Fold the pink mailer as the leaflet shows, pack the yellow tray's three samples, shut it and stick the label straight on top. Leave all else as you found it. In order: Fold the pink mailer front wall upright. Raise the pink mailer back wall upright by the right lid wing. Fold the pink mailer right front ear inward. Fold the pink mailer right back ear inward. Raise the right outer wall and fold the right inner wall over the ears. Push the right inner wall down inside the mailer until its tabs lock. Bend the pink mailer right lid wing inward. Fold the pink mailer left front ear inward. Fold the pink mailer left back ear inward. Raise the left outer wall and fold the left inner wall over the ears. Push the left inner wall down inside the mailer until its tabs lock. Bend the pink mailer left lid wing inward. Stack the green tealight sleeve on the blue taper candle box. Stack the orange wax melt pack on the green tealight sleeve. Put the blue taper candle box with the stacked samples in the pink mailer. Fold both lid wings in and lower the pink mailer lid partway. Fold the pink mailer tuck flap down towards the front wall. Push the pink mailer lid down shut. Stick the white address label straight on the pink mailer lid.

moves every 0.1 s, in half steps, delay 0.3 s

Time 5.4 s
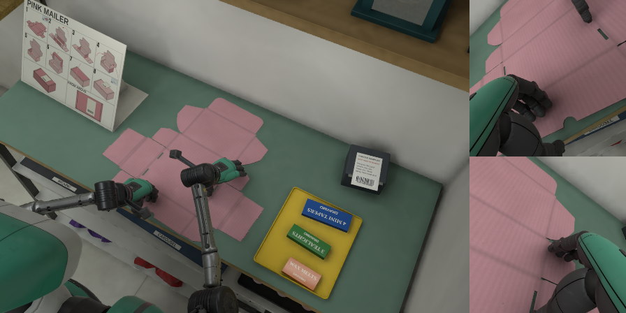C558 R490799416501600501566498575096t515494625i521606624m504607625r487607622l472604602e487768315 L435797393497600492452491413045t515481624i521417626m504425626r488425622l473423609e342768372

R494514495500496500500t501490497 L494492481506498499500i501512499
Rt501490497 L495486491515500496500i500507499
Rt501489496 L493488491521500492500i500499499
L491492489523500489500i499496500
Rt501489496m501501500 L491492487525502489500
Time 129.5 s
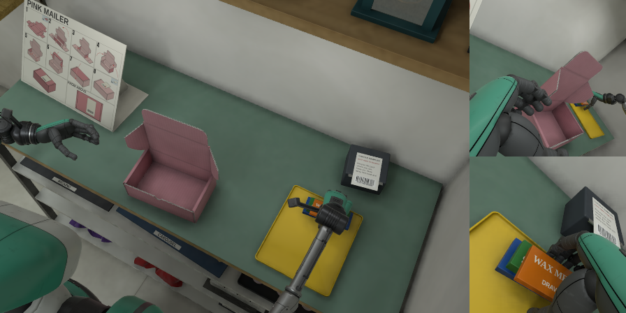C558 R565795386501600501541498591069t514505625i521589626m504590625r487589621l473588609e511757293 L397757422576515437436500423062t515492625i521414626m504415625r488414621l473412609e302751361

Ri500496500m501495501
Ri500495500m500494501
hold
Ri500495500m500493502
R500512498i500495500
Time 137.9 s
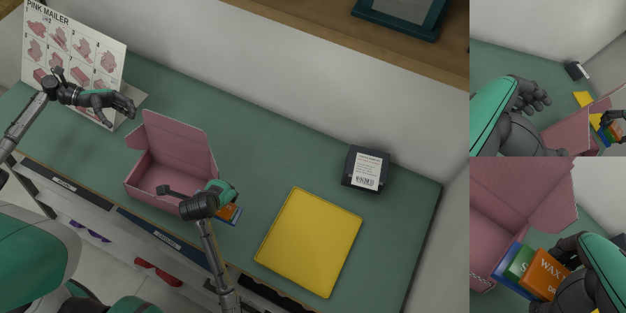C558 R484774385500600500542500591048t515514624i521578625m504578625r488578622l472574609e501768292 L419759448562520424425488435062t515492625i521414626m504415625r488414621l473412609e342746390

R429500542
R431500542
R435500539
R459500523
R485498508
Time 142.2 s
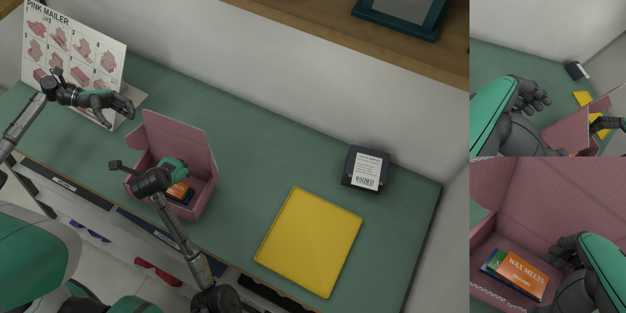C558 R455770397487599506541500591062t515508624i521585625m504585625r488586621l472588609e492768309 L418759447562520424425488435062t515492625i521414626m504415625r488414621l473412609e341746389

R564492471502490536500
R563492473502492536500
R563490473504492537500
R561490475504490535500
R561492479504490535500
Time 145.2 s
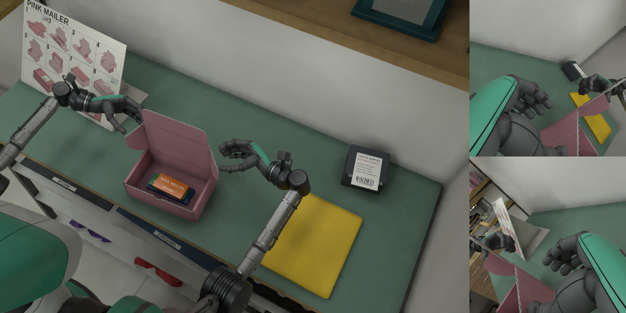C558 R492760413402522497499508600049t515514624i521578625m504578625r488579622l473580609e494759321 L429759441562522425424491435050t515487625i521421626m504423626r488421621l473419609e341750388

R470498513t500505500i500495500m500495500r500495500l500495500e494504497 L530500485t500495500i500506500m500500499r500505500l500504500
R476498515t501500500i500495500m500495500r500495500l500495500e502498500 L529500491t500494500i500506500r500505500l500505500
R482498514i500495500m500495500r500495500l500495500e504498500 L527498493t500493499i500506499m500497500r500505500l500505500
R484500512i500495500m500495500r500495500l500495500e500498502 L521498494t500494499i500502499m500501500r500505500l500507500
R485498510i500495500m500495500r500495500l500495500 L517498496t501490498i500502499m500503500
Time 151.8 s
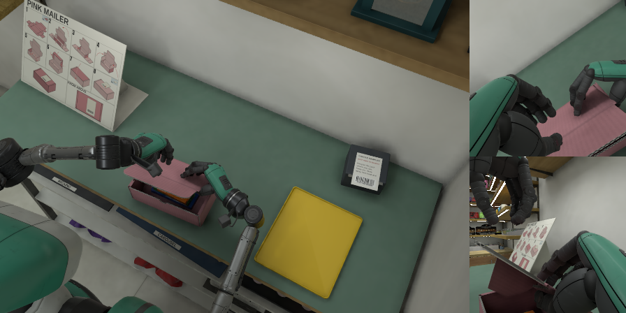C558 R467769403415545528490435575009t514528623i520552625m504553625r488551622l472549609e480779298 L455745397507600499452503412022t515472624i521435625m504435625r488434622l473432609e364734395

hold
hold
hold
L502500504
Rt499510498r501493496 L502502504
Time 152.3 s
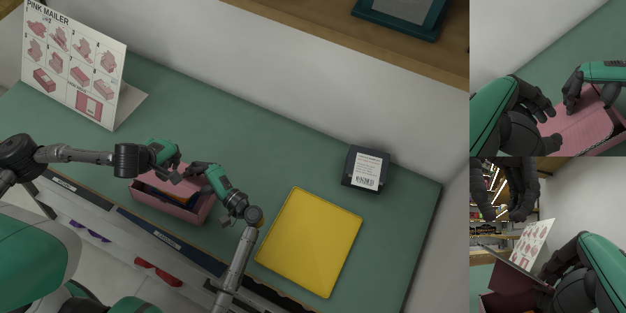C558 R467769403415545528490435575009t514528623i520552625m504553625r488551622l472549609e480779298 L459745394500600501457501410022t515472624i521435625m504435625r488434622l473432609e372729395

hold
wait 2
R500508502494498497500 L499508494t500495500i500504500m500504500r500505500l500505500
R500506504492498499500 L499514488498498500500e498496502
R500506504490498501500 L500518484t500495500i500504500m500504500r500505500l500505500e498490502
R500506504 L500518484500496500500t500496500i500505500m500504500r500505500l500505500e498490502
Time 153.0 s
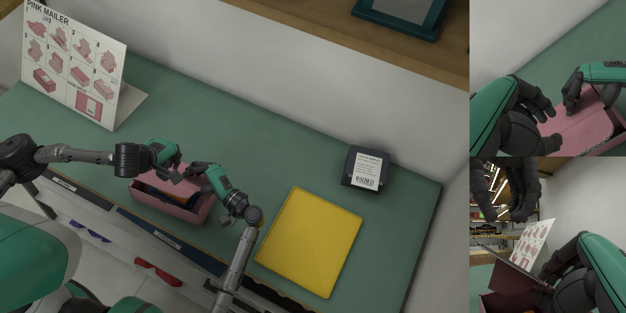C558 R467769403415545528490435575009t514528623i520552625m504553625r488551621l472549609e480779298 L459745394500600501457501410022t515472624i521435625m504435625r488434622l473432609e372729395

L496522481t500496500m500504500r500505500l500505500e496488504
R500508502494498497500 L494524479t500496500i500505500m500504500r500505500l500505500e493486505
L491530477500500500500t500496500i500505500m500504500r500505500l500505500e492498503
L489536477504500498500t500497500i500505500m500504500r500505500l500505500e492510499
L489542477511500495500t500498501i500505500m500505500
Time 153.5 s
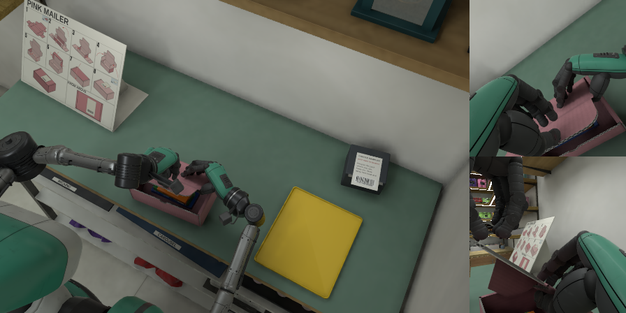C558 R467768403414545526491437577009t514528623i520552625m504553625r488551621l472549609e481778298 L458750389500600501459501409006t515463624i521443625m504442625r488443622l473441609e371726395

Rt501510498i500490496 L490546481517500492500t499499501m500504500
L493550489521500490500t500493497i499508497m500503499
L498550498525500491500t502477489i498517493m500507497
Ri499492497r501491495 L501546508529500489500t505464478i497524488m501511494
Rt502512498 L505542513532500488500t506464477i496523488
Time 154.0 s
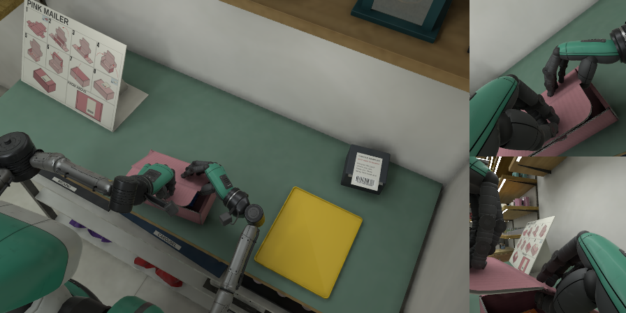C558 R467769403414544526491437577010t513527623i521550625m504553625r488552622l472549609e481778298 L456759384505599510459511409000t516456624i522447626m504448625r488449622l472447609e368730395

L506536515530500485500t505474485i497516492m500507496e498506498
L508528519528500487500t503483491i498512495m499505498e500506498
L508522521525500489500t502491495i500507497m499502499e498516496
Rt502510498r501492496 L506520521523500491500t502500499i501502500m500500501
L505512513515500494500t500504500i499498501m500498501
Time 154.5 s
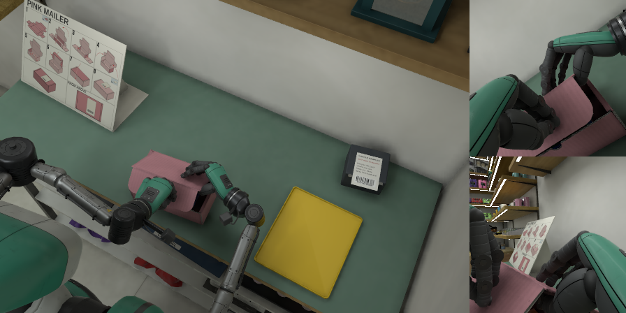C558 R467769403414544526491437577010t513527623i521551625m504553625r488552621l472549609e481778299 L458768386515593533461536415000t513451621i521450625m504450625r488449622l472447609e368733395

Lt500503500
Li500499500
hold
L501504506500498500500
R498504498496500496500 L503508508502496498500
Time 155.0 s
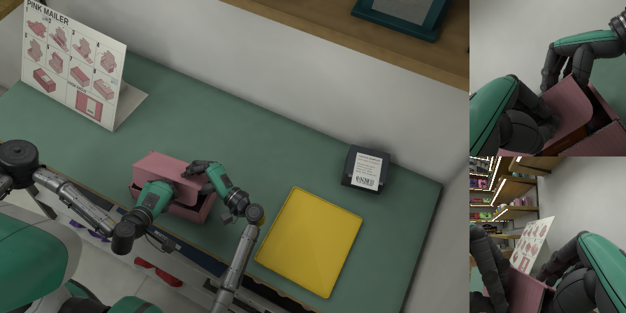C558 R467769404414544526491437577009t514527623i521551625m504553625r487552621l472549609e481778299 L459771389521586547464551422000t513456622i522450626m503451624r488449622l472447609e368735394

R496506496499500494500 L505512509502496498500
R495510491507500493500 L503520506502496500500t500500499
R493516489513500489500 L502526502502498500500i501497501m499496502
R492522485520500486500 L500530498502498498500
R492526485526500483500e497508477 L498530496502498498500m499495502
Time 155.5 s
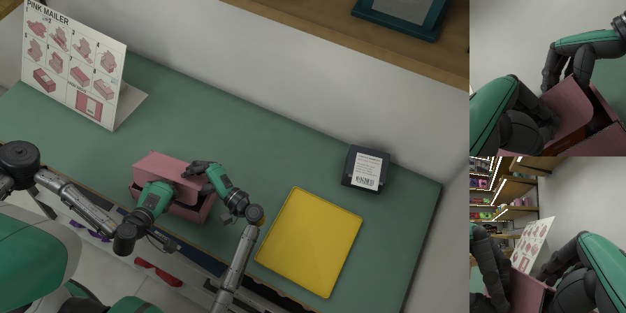C558 R467769403415545527490435576009t514527623i521551625m504553625r487552621l472549609e480779298 L459772390521585549467553422000t513457622i522451625m503452624r488449622l472447609e369736393

R492530485526500483500e505506474 L497530494502500498500t499500500
R494530485524502485500e500504480 L497524494504500498500t499500500
R495522491515502490500 L498514500m499494503
R496514496 Li500499500
hold
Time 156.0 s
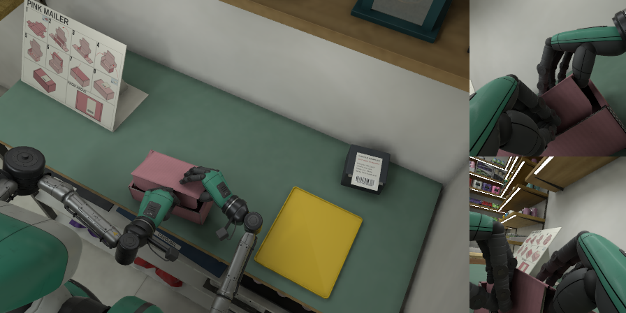C558 R466774401419545537484422560009t514528623i521551625m504553625r487552621l472549609e479780295 L459779388521583551468555423000t514457621i523450626m503453623r488449622l472447609e370740392

hold
L496486496498500502500
L491472487496500504500
L486458496485500506500t500500499
R498508498 L483450512475500511500t501500500e472474517
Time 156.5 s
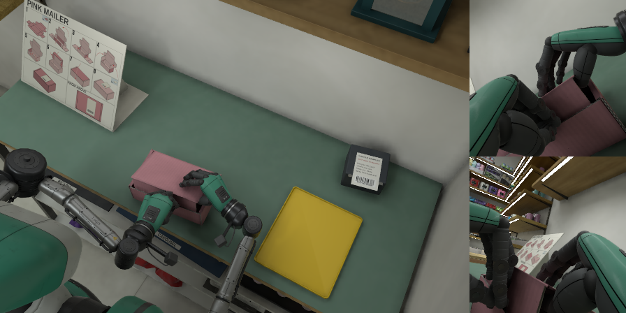C558 R466775400421545541481418554009t514528623i521552625m504553625r487551621l472549609e478780294 L458781387522583552468556424000t514458621i523451625m503453624r488449622l472447609e370740391

L483448526468500512500m500501500e466468518
L486454537466500514500m501501499
L491464557466500514500
L496476572468502512500i500498501m501501499
L497492558473500511500t502498500
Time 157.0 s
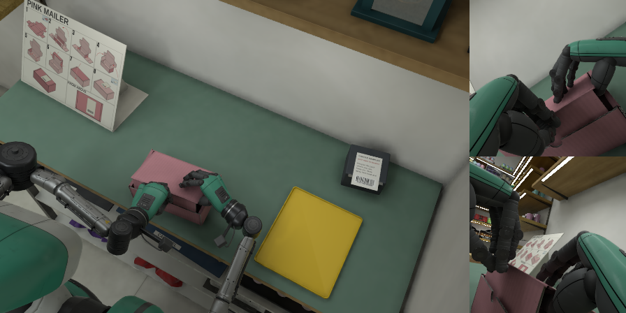C558 R466775400421545541481418554009t514528623i521552625m504553625r487551621l472549609e478780294 L454770389514593535465538414000t512459621i522452625m502448626r488449622l473447609e363735395

L498504532477500509500
L499514510481500508500t503484494i499508497m501505498
L498518500485500504500t505470483i498517491m501510495
Lt504477488i498513494m501508496e500498500
L500504498498500502500t503488494i501508497m501505498
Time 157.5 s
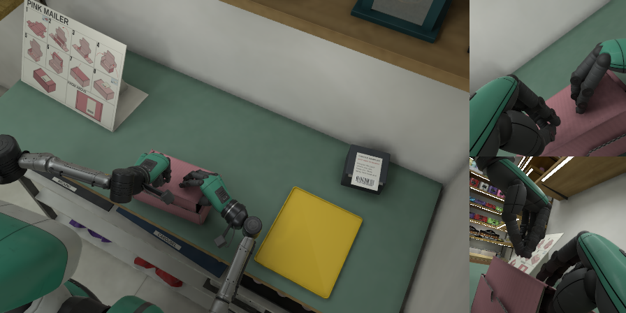C558 R466775400421545541481418554009t514528623i521552625m504553625r487551621l472549609e478781294 L453766400505599512462512409000t513458622i523450626m503448625r488449622l473447609e359732396

L500500500t502497498i501502500m501503499
Lt499507502i498494503m500501500
hold
Lt500505501i500496501
Lm500501499
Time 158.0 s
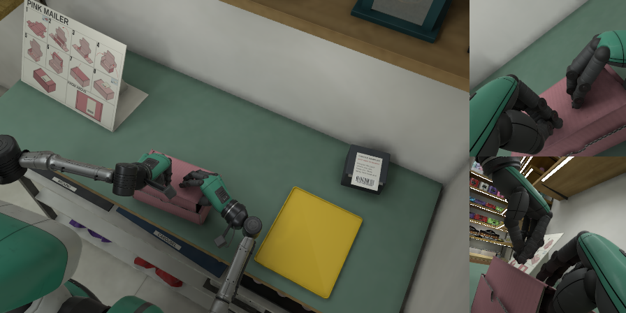C558 R466775400421545541481418554009t514528623i521552625m504553625r487551621l472549609e478780294 L452769400502600505461505408000t514451619i525454624m504448626r488449622l473447609e359732396

hold
Rt502510498i499490495m500491495
hold
Lt499512502i500498501
Lt499509502
Rt501505499i499495498m501495498r501496498 Lt500507502i499500500
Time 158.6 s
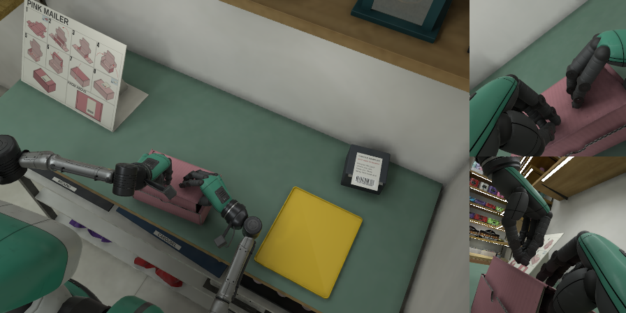C558 R466775400421545541481418553009t515528623i521551625m504553625r487551621l472549609e478780294 L452769400502600505461505408000t513456620i523449626m503449625r488449622l473447609e359732396

R498504500t499500500i500500501m501500500r500500501 Lt501503501
R498502500t500499500i500501500m500501500r500501500l500501500 Lt501501501
R498500500496500498500t500498500i500501499m499502499r500501499l500502500 L498500500t501500501i499501500
R504498498t500498500i500502499m499502499r500502499l500503500 Lt502496499i499505498m501502499
R517496494t501498500i500502500m500502500r500502500l500504500 L498502500t503478492i498514494m501506497
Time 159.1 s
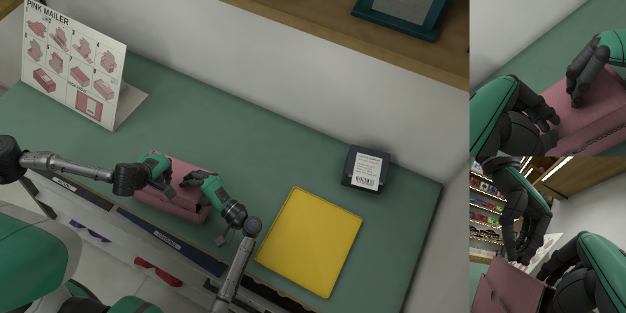C558 R466776400421545541481418554012t514527623i521553626m504554626r487553622l472549609e478780294 L452769400502600505461505408002t513466622i523448626m503450625r488449622l473447609e359732396

R534496486t501496500i500511500m500510500r500510500l500510500 Lt505465482i497521489m501511495
R547496479i500511500m500510500l499513500 Lt505467481m501509495
R555498476t501498501r500509500l500510500 Lt505477488i498511494m501505497
R557498476m501503500r500505500l500508500 L500500498t504487494i500508496m501503498
R559498477t501502501l501506500 L500504498t502495498i501504498m500502499
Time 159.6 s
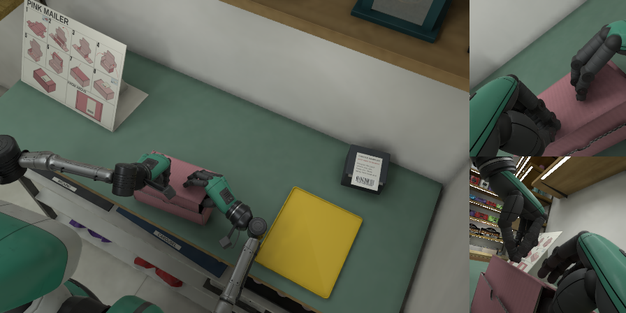C558 R471775397421546540480419555028t515520623i521563625m503564625r487562621l472560609e481780293 L452769400502600505461505408000t512456620i521455624m503453624r488449622l473447609e358732396

R557498476t500503500l500504500 L498510496t501504501i501500501m500500501
R555492476t500503500 L498518496t500509502i498495502m500498501
R549484477t499504500 L497526494
R547472479t500504500 L495532491t502491496i499507497m500503498
R544462481t500505500 L495532489t504475488i498517491m501508495
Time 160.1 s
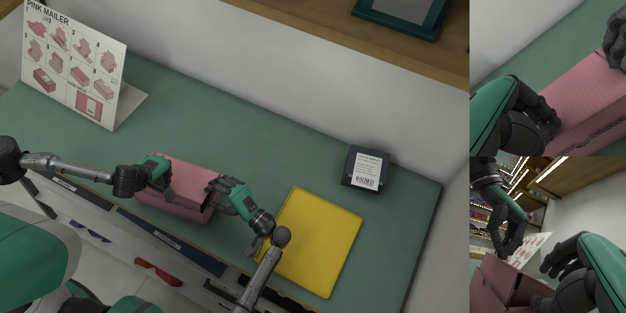C558 R487774391421547540480419555030t515521624i521566625m504566625r487567621l472569609e487777291 L452771399502600505461505408000t513459620i523451625m504451625r488449622l473447609e358733396

R534466486 L497528492t506467481i497521488m501511494
R515482494 L498522496t506470483
L498518500
L500518500t507472483
L500514500t507472483
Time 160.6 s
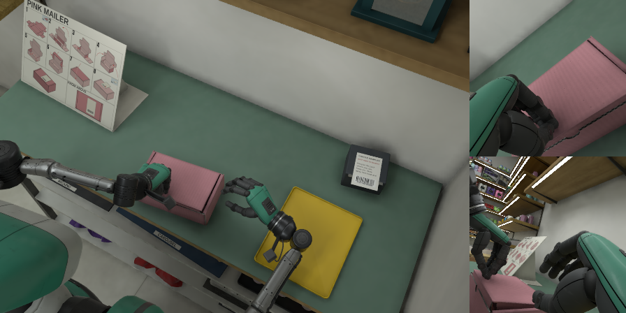C558 R496768387421547540480419555024t515527624i521566625m504567625r487567621l472569609e492774291 L451778397502600505461505408000t512455619i519452624m505451624r488449622l473447609e357736395

R500500500 L500508500t508471483i498521488
Lt506475485i499519490m499510495
Lt505482490i499514493m498508496
Lt503490494i500509496m498505498
R516498502498508496500t500502499i500499500r500499500l500499500 L500486504t503493495i501507497m500503498r500499500l500499500
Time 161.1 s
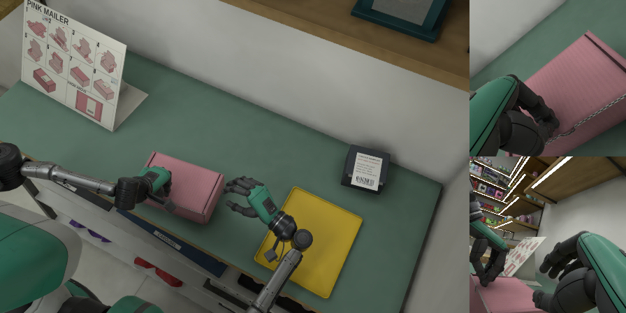C558 R496767387421547540480419555024t515527624i521566625m504567625r487567621l472569609e492774291 L451781397502600505461505408000t513454619i521452624m506450625r488449622l473447609e357738394

R548494504497520492500t500508498i500497499m500499499 L501458506t502504500i501495501m501494501r500495500l499493500e503478508
R572490506497530488500t500503500i500499500m499500500 L503440512500502500500t500517503i499482503m500487501r500492499l500490500e503468510
R578490507495534487500t500507499i499497500m500498500 L502442516500508500500t499521504i500482503m499487501r500487500l500487500
R578490507495536487500t501511497i499494499m500497500 L495456524500516502500t500516504i500485501m500487501r500488500
R577490509496536485500t499495501i500501501m500500501 L488474531498524502500i499493500l500494500
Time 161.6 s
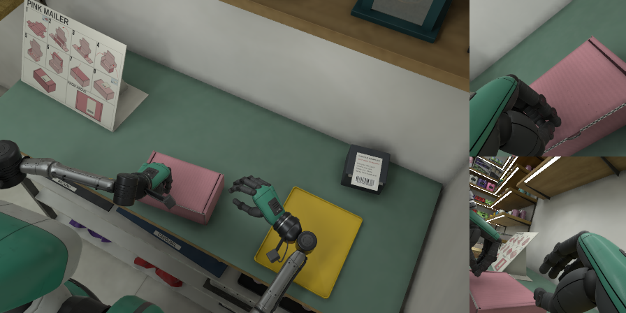C558 R505767388429551549483421559017t516532623i521564625m504566624r487566621l472568609e494773289 L451774399502600505461505408000t514459619i523446626m503445625r488444621l472441609e357734395

R576490509496534485500t499491502 L486486535498530504500t501501501i499497499m501496500
R577490509496534485500e518490484 L485492539498532504500
R577492509495536487500i500502500 L485494539498534504500i499501500
R577492509495536487500 L485494539496534504500t501499501i499501500
R575490511498534486500 L485492539498534504500
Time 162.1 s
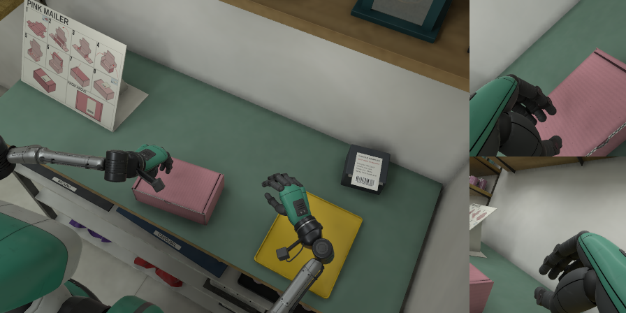C558 R526765391454561565493425566021t515529624i521565626m504566626r487566621l472568609e498771285 L449768406500600503442502419027t514475623i522432626m504433626r488433621l472431609e350730397

R575490511496534485500 L484494538498532504500t501499501i499501499m500501500
R575492511496536485500 L484494538498534504500
R575492511495536487500 L484494538498534504500
R575492511495534487500 L485494539498534504500e488486501
R575492513496534485500 L485494539496532504500
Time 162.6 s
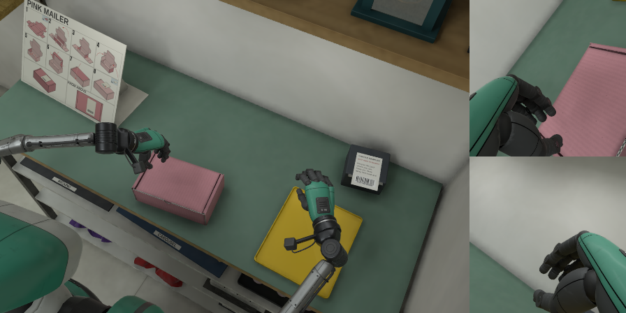C558 R548763394484568572506428569022t515528624i521566626m504566626r487566621l472568609e502768284 L445766417497600500420498441025t515473624i521433626m504433626r488432621l472431609e342728396

R575494513496536485500 L485494539496532504500
R575492513496536485500 L486494537498534504500
R557494509497528490500 L486492537498534504500
R528496505499514494500 L484494536498534504500
L487496529500526502500
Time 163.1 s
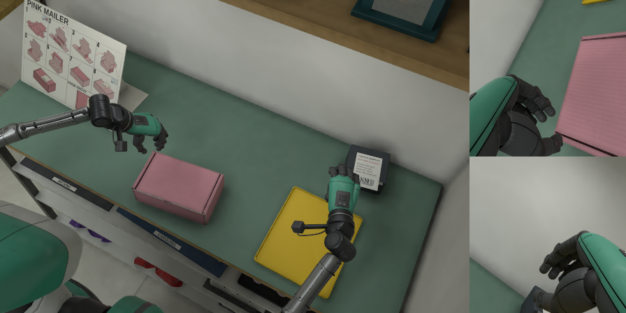C558 R567761397512570570517429568022t515528624i521566626m504566626r487566621l472568609e505765286 L441765426494600499407494465025t515473625i521433625m504433626r488432621l472431609e340726396

L494498515500514502500
L500498504
L500498498500500500500
hold
hold
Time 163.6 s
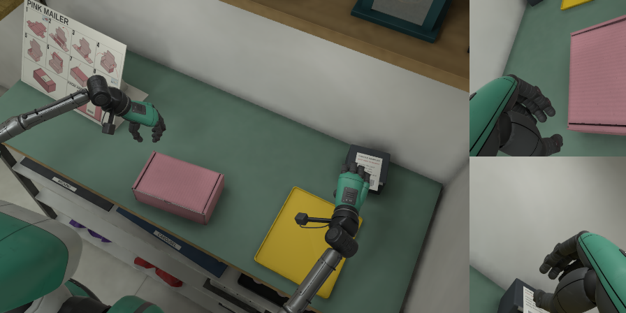C558 R573761398521570568521429567022t515528624i521566626m504566626r487566621l472568609e506764288 L439764433491600499401491486025t515473625i521433625m504433626r488432621l472431609e344725397

hold
B500499500
B502491500
B504476500
B506462500
B507456500
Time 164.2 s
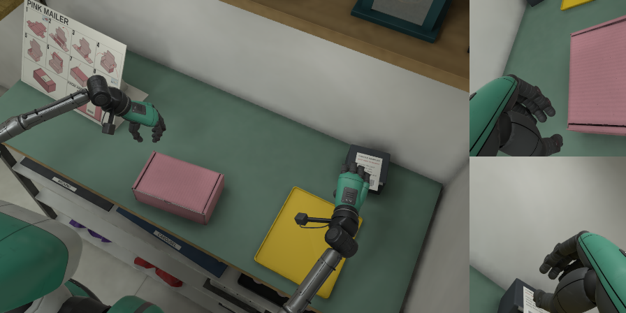C558 R574760398521570568520429567022t515528624i521566626m504566626r487566621l472568609e507764288 L439764432492600499401491485025t515473625i521433625m504433626r488432621l472431609e345725397

B507460500
B504473500
hold
hold
hold
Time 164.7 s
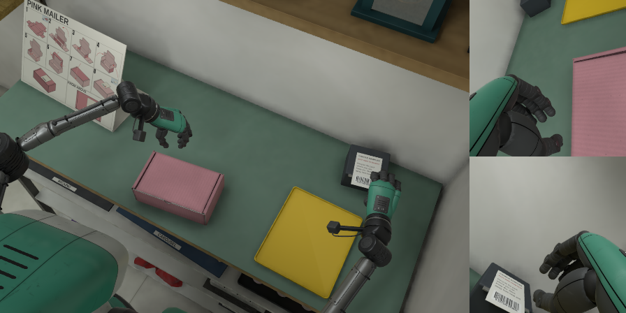C558 R594762392521570568521429567022t515528624i521566626m504566626r487566621l472568609e523764284 L459764427490600499402490486025t515473625i521433625m504434626r488432621l472431609e361725392

hold
hold
hold
hold
hold
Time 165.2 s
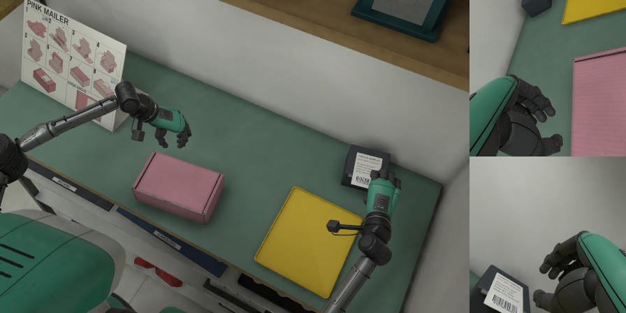C558 R592760393521570568520429567022t515528624i521566626m504566626r487566621l472568609e525764283 L457764427491600499401491485025t515473625i521433625m504434626r488432621l472431609e363725392

hold
hold
R498532502510500497500
R495564506521500494500
R493584505525502493500
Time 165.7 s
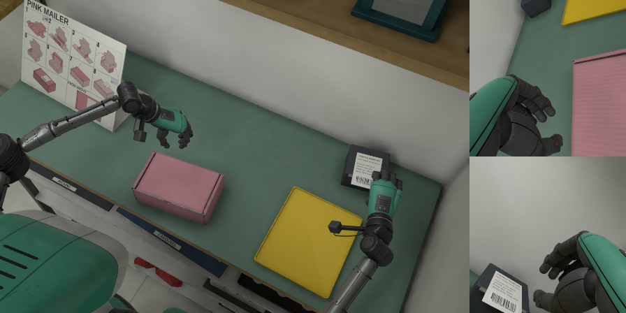C558 R593761393521570568521429567022t515528624i521566626m504566626r487566621l472568609e526764283 L458764427491600499401491485025t515473625i521433625m504434626r488432621l472431609e363725392

R493578507523502493500
R495570509521502492500
R496556514517500494500
R500536520511500495500
R505516525
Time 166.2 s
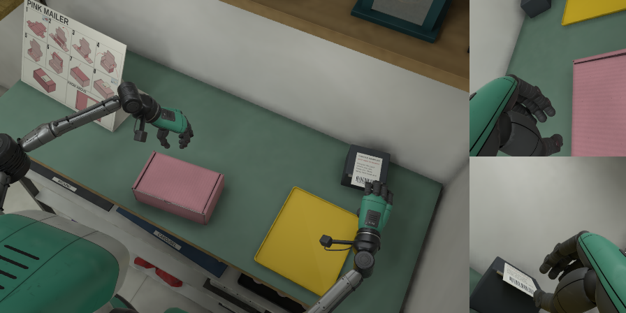C558 R592778394525554580517416552022t515528624i521566626m504566626r487566621l472568609e513772292 L458764427491600499401491485025t515473625i521433625m504434626r488432621l472431609e363725392

R509504527
R509502527
R509502527
R507502525
R504500515
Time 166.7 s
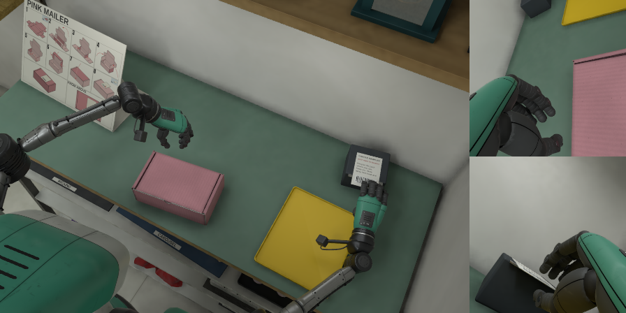C558 R593783400526550583515413547022t515528624i521566626m504566626r487566621l472568609e512770300 L458764427491600499401491485025t515473625i521433625m504434626r488432621l472431609e363725392

R502498504
hold
hold
Rt500504500i500496500m500496500r500498500l500497500
Rt500506500i500494500m500494500r500496500l500495500
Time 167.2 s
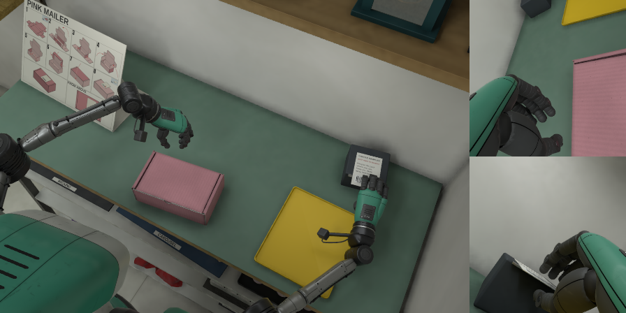C558 R594783404526550583515413548022t515528624i521566626m504566626r487566621l472568609e515766305 L458764427491600499401491485025t515473625i521433625m504434626r488432621l472431609e363725392

Ri500494500m500494500r500496500l500495500
Rt500505500i500494500m500494500r500496500l500494500
Rt500505500i500494500m500494500r500496500l500494500
Rt500505500i500493500m500494500r500496500l500494500
Rt500505500i500493500m500494500r500496500l500494500
Rt500505500i500498499m500499499r500496500l500495500
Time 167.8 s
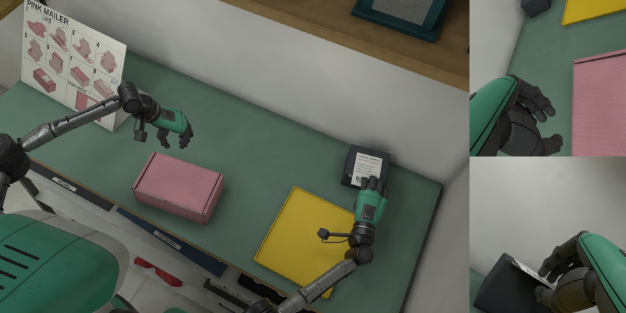C558 R594783404526550583515413548009t515534625i521559626m504559626r487561621l472562609e515766305 L458764427491600499401491485025t515473625i521433625m504434626r488432621l472431609e363725392

Rt500504498i500496498m500497498r500494500l500494500
Rt501509497i500495498m500496498r500491500l500494500
Rt501512495i499493497m501495498
Rt502515495
Rr501497499
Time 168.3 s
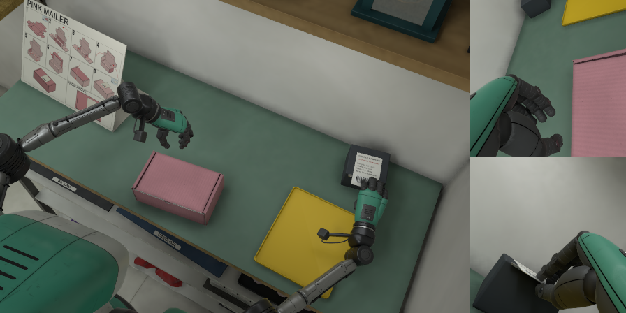C558 R594783404527550583515413547001t515537625i521553626m504554626r487553621l472552610e515766305 L458764427491600499401491485025t515473625i521433625m504434626r488432621l472431609e363725392

Rt502513496
hold
hold
R500506500
hold
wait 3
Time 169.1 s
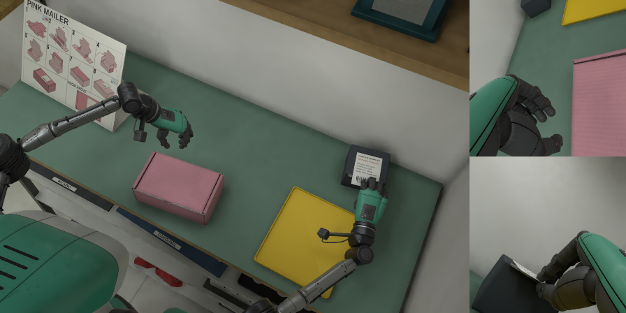C558 R594783404527549583515413547000t515538624i520552626m505553626r487550622l472549610e515765305 L458764427491600499401491485025t515473625i521433625m504434626r488432621l472431609e363725392

Rm500497499r501496498
R498504498
R497500490
R494496481
R491492471
R490484465
R488474460i500492497m500496498r501497499
R492466469
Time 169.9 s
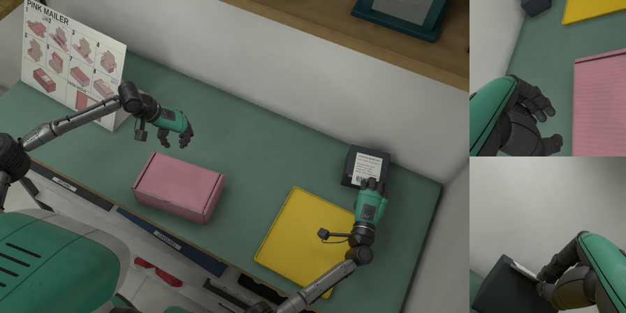C558 R594782404526550583515413547000t515540624i520552626m504553626r487551622l472549610e514767304 L458764428491600498401491485025t515473625i521433625m504434626r488432621l472431609e363725392

R493460473
R493454475
R489450477
R484446482e509504459
R477446491
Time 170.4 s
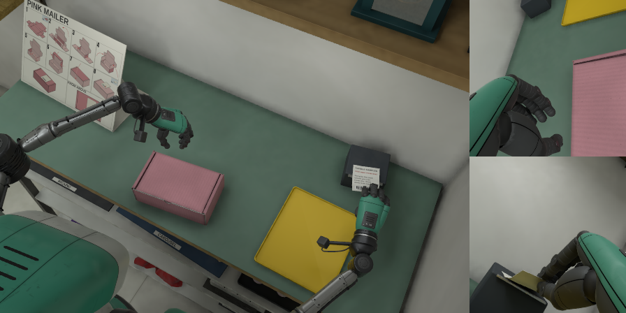C558 R591773394526550582515414548000t515540624i521550625m504553626r488548621l472549610e512773292 L458764427491600499401491485025t515473625i521433625m504434626r488432621l472431609e363725392

R474446501
R471446507i499496498m500496498
R473448509
R481466504
hold
